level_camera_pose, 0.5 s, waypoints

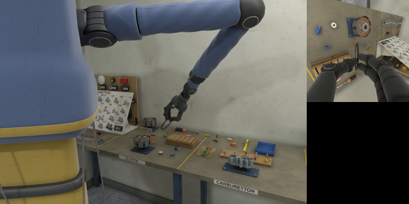R 86 417 1358, -43 78 46, -60 -63 50, 0, tips 0 -11 175, 15 9 178, -15 9 178. Base. Camera 632, -1 22 97, 100 4 0
R521604589457578546440437550000t500500500i500500500m500500500 B500500500

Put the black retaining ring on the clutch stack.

R485617581443531576481405525000t500521489i500484492m500484492
